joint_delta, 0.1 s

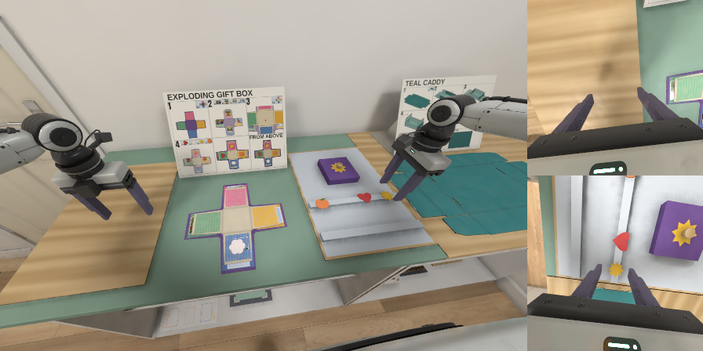R joints 111 70 -124 86 98 -76 -75, 457 -483 62, 0 1 -100, 100 -4 0, 62. L joints 84 53 -88 89 87 -87 34, 507 314 64, 0 0 -100, -4 -100 0, 104. Torso joints 383. Base. Head -10 45. Camera 150 -15 505, 70 -12 -71, -17 -98 0

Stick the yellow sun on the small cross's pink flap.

R498500502492497500493500 B500500500
